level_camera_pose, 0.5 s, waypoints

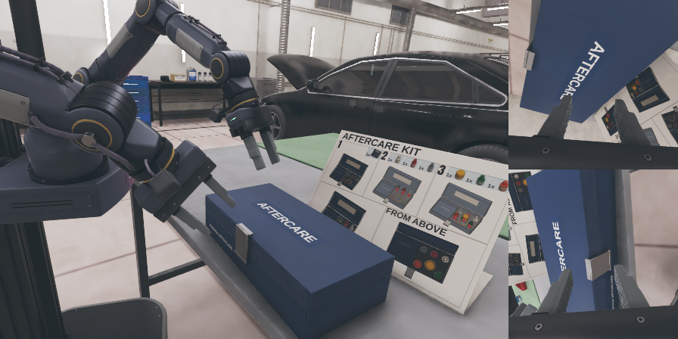R -54 230 445, 57 74 36, -63 67 -38, 50. L 37 193 638, 41 87 -29, 57 0 82, 50. Base. Camera 403, 1 32 95, 100 -4 0
R487557361557574536437567462050 L509548410541587471557500582050 B500500500

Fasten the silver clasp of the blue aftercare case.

done
